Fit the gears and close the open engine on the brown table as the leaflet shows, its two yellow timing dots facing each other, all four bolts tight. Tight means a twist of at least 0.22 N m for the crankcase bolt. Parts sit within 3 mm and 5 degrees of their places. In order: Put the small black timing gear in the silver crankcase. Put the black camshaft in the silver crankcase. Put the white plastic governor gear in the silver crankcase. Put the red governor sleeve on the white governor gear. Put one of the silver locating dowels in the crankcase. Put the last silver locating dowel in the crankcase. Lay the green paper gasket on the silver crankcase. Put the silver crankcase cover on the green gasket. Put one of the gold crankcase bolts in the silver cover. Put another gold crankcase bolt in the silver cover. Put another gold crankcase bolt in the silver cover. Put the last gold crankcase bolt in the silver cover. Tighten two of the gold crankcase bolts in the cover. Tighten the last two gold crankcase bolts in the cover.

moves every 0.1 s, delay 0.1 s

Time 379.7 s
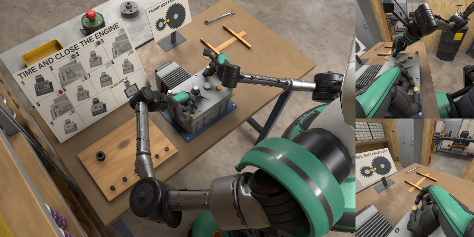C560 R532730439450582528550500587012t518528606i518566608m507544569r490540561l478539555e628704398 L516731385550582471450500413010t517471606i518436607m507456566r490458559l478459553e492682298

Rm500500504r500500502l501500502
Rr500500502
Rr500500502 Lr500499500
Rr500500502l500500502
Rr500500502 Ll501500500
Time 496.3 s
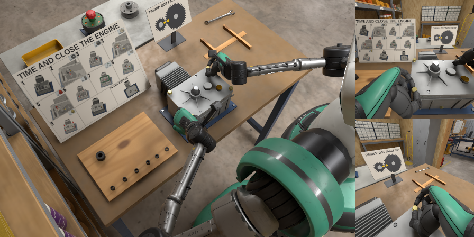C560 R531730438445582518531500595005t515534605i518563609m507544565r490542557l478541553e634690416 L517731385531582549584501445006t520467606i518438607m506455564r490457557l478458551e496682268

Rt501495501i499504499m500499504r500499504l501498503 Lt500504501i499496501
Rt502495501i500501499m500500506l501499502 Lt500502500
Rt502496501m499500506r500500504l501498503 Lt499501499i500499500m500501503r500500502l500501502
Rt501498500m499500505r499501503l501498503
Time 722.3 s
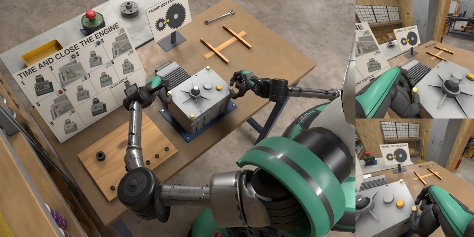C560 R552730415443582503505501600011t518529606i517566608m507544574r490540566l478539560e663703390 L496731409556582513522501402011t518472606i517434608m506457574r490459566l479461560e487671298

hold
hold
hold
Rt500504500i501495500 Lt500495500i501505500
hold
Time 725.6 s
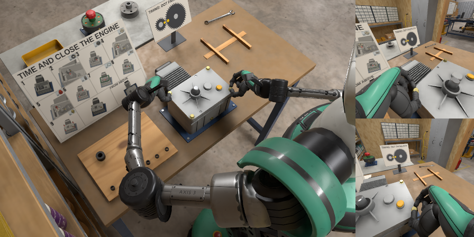C560 R552730415442582503505500600002t518534606i518558609m507545562r490542556l478541551e663703390 L496731409556582513521501402002t518466606i519442608m507455562r490457556l478458551e487672299

R500510499 L500511499
R499511499
L500512498
R499511499
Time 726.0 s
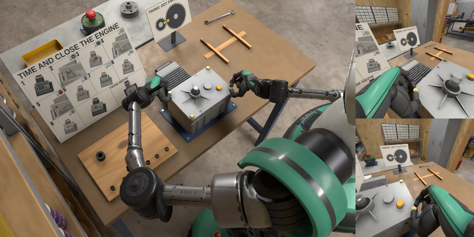C560 R552730415442581503505499600002t519534606i518558608m507545562r490542556l478541551e664703390 L496731409556582514521502402002t519466606i519442608m507455562r490457556l478458551e487672299

hold
R500511499499503499500 L500512499498503500500
R501511498499507499500 L501513499498507500500
R502511497499510498500 L502513499498510500500
R502512496499512498500 L502512499499512500500
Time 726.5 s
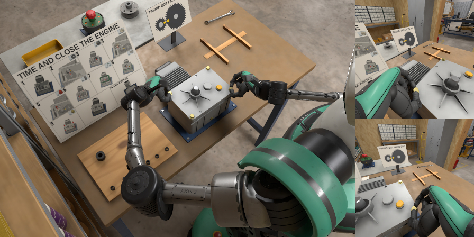C560 R552730415442581507511499599002t519534605i518558608m507545562r490542556l478541551e663704388 L496731409557582510516501401002t519466606i519442607m507455562r490457556l478458551e488672301

R503512496499512499500 L503512499499512500500
R504512495499512499500 L504512499499512500500
R504512495498510498500 L505512499498510500500
R504512495498506498500
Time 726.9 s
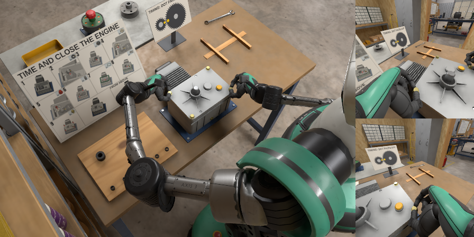C560 R552730415443581516526499597002t518535605i519559608m507545562r490542556l478541551e658707383 L496731409558582501500501400003t521466606i519443607m507455562r490457556l478458551e489674306

hold
hold
hold
R505512495498503499500 L505511498499503500500
R506512494498505499500 L506511498499505500500
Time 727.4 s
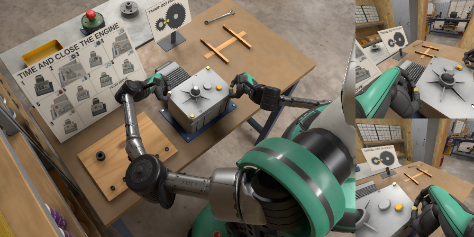C560 R552730415444581518529499596002t518535605i519559608m507545562r490542556l478541551e656708382 L496731409558582499497501400003t521467606i519443607m507455562r490457556l478458551e490674308

R506512494498506498500 L507511498499506501500
R507512493498505498500 L507511497500506501500
R507512493498504498500 Li504518490r500499500
L507511497
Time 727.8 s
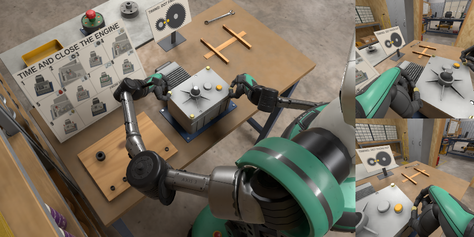C560 R552730415445581521534499594002t518535605i519559608m507545562r490542556l478541551e654709380 L496731409557582496491501400003t521467606i519443606m507455562r490457556l478458551e491674310

hold
hold
R507512494498502499500 L508511497499502500500
R507511493498504499500 L508511497499504500500
R508511492498505499500 L509511497499506500500
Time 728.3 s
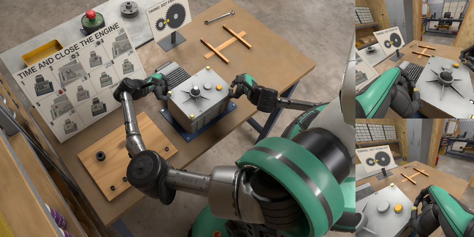C560 R552730415445581522536499593002t518535605i519559608m507545562r490542556l478541551e653710379 L496731409558582495490501400003t521467606i519443606m507455562r490457556l478458550e491674312

R508511492498506499500 L510511497499507501500
R508511492498505499500
R506510493
L510511496499502500500
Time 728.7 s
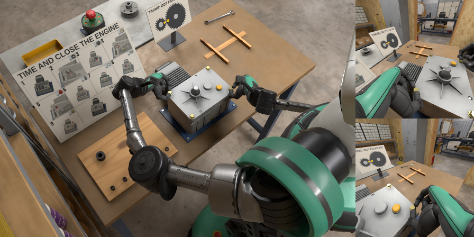C560 R553731415447581525541500591002t521535606i518558608m507545562r490542556l478541551e652710377 L496731409557582492485501401003t522467606i519443606m507455562r490457556l478458550e492673314

hold
hold
R505510493499501499500 L510511496499503500500
R505510493499503499500 L511511496499505500500
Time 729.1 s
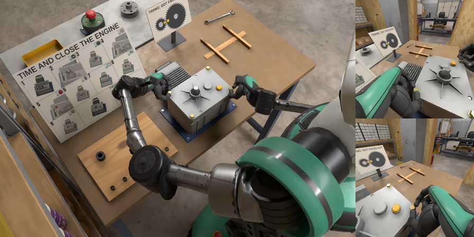C560 R553731415447581525542500591002t521535606i518558608m507545562r490542556l478541551e652710377 L496731409557582492484501401003t522467606i519442606m507455562r490457556l478458550e492673314

R505511492498505499500 L511511496499506500500
R502508495499505500500i503486493r500501500 L512512496499507500500
R500505498500504500500i502488495 L512512496499506500500
R500500501500500500500t500513493i502488494 L500500501500500500500
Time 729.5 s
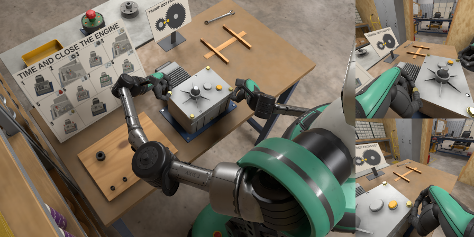C560 R555733412450582527547500588000t520540603i520550604m507545562r490543556l478541551e652711375 L497731409556582489479501402003t521467606i518442606m507455562r490457556l478458550e493673317

Rt500514492i503487493
Rt501515491i503486492
Rt501516490i503485491
Ri503485490
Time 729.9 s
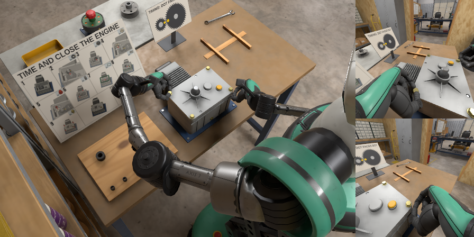C560 R556733412449582527547500588000t520540605i520549606m507545562r490543556l478541551e652711375 L496731409557582489480501402003t521467607i518443608m507455562r490457556l478458550e493673317

Rt501518489 Lt500482490i504516490
R499497501 Lt500491496i502508496
R500494501 Lt500501500i500501500
R500491501 Li500499500
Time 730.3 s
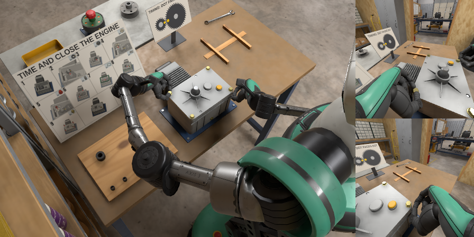C560 R556732412449582527547500588000t520541606i520550606m507545562r490543556l478541551e652711375 L496731409557582490480501402003t521467607i519443608m507455562r490457556l478458550e493673317

R500490501 Lt500502500i500498500
R500492500t500514491i502489492m500500502r500500501l500500501 Lt500503500i500497500
Rt499503498i500501498m500499506r500498504l500500503 Lt500504500i499495501
Rt498491500i498513501m500499510r500498508l501498506 Lt498505500i498491500m500501505r500502503l500502504
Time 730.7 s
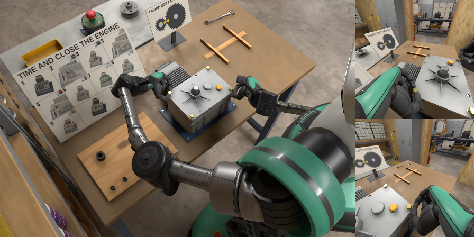C560 R556729412449582527547500588000t519541606i520550606m507545564r490543557l478541552e651711375 L497731409557582489480501402007t521470607i519441607m507455562r490457556l478458550e493673317

Rt499488501i498515502m499499509r500499504l501499504 Lt497501499i498491500m500502507r500501503l500501503
Rt499489502r500500502 Li499493500m500501508r500502506l501502505
Rt499494501m500500502r500500502l500500502 Lt498498500i500499500m500500506r500501504l501501502
Rm500500501 Lt498499500i500502500m500500504l500500502
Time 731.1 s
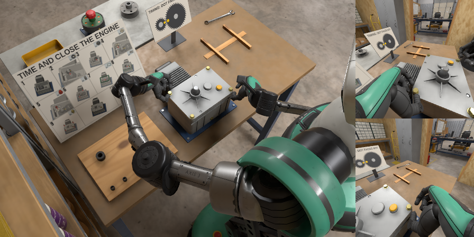C560 R556729412449582527547500588009t518530607i518565608m506543574r490541562l478540557e651711375 L497731409557582489480501402013t519472606i517432607m507457570r490459561l478460555e493673317

Rr500500502 Lm500500503r500500502l500500502
Rr500500502l500500501 Lt498500500r500500502
Lr500500502
Rr500499501l501499501 Lt498500501r500500502l500500502
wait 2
L499500499499492500500r500501501l501500501
